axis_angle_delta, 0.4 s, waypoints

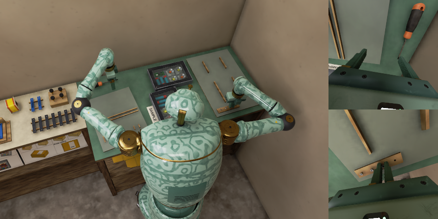R 399 -383 830, 0 0 -100, 3 -100 0, 8. L 599 320 908, 0 0 -100, 98 21 0, 90. Base. Camera -387 210 2138, 52 -12 -85, -14 -99 5

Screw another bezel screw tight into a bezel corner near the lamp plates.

right position: 2.4 2.3 4.8; rotation: -0.02 0.05 1.00 7.8; gripper: 0.0
base: 0.0 0.0 0.0
